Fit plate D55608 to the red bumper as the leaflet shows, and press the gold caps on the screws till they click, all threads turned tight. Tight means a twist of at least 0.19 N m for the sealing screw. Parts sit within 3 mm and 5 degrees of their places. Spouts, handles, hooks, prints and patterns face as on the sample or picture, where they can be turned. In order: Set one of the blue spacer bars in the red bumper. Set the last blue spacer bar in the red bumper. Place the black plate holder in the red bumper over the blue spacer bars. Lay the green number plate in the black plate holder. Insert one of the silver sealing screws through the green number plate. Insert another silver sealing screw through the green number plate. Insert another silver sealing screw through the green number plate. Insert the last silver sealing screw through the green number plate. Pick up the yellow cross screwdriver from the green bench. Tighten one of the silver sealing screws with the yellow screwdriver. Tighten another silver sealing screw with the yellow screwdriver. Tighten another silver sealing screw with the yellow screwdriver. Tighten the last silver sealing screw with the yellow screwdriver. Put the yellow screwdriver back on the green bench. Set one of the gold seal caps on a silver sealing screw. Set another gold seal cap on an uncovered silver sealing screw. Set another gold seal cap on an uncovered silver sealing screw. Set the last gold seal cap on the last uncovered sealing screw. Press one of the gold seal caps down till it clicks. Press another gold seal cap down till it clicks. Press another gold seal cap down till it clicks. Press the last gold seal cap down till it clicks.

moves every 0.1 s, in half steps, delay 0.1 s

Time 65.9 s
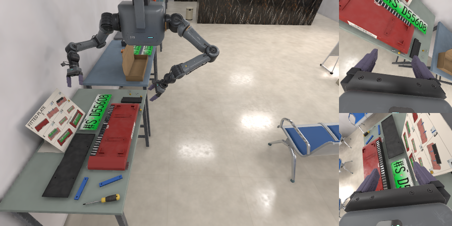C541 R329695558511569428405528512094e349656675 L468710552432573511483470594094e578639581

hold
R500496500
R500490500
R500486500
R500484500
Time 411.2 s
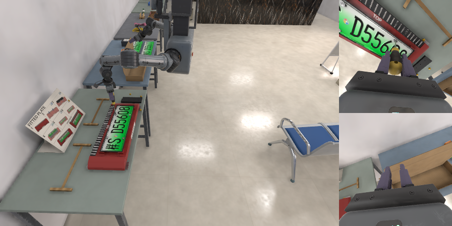C541 R408672721418553522526500597026e507653762 L397713545500600500455500589031e450614502

L500498500500460500500
L500500500500462500500
L500500500500462500500e502496501
L500500500500462500500e503488504
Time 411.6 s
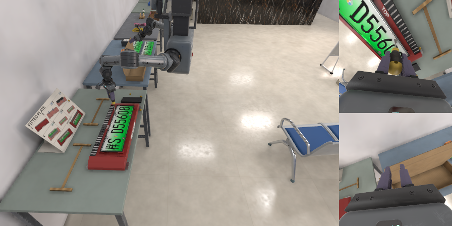C541 R408672721418553522526500597026e507653762 L397713545500600500430500571031e450615502

L500498500500462500500
L500500500500462500500
L500500500500462500500
L500500500500460500500
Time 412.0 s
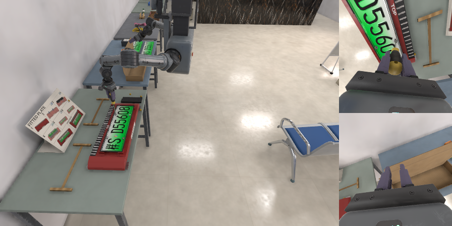C541 R408672721418553522526500597026e507653762 L397713545500600500412500547031e450614502

L500500500500456500500
L500500500500428500500e501494503
L500498500500398500500
L500498500500386500500
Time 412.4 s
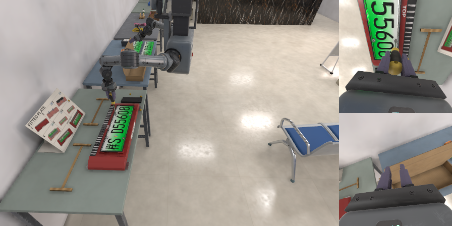C541 R408672721418553522526500597026e507653762 L397713545500600500400500508031e450614502

L502500501500384500500e499498502
L502500501500384500500
L500500500500390500500
L500502500500432500500
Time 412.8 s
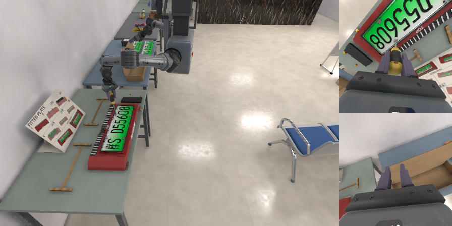C541 R408672721418553522526500597026e507653762 L397713545500600500430500429031e450614502

L500502500500476500500
L500504500
L500506500
L500504500
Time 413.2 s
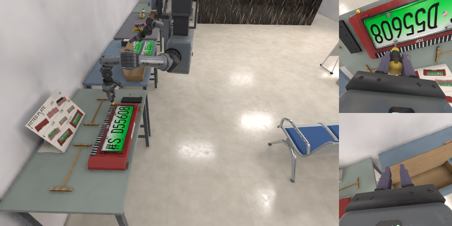C541 R408672721418553522526500597026e507653762 L397714545500600500455500411031e450615501

L500504500500508500500
L500504500500548500500
L500504500500588500500
L500504500500606500500
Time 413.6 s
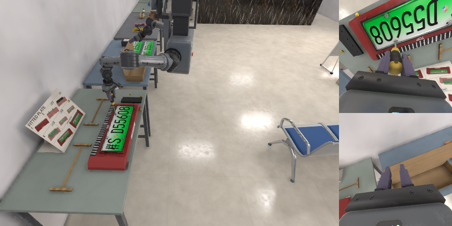C541 R408672721418553522526500597026e507653762 L397714545500600500442500419031e450615502

L501506498500612500500
L501506498500612500500e498490508
L500508500499606502500
L502508501499580502500
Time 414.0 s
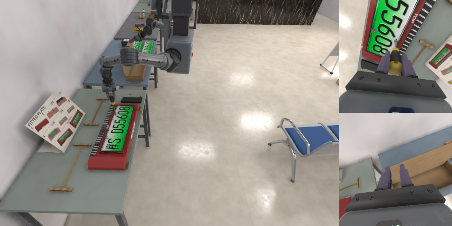C541 R408672721418553522526500597026e507653762 L397714545501600500401501488031e450611504

L502508501499552502500
L501508498500540500500
L501508498500538500500e498504499
L502508501499538502500e499508497
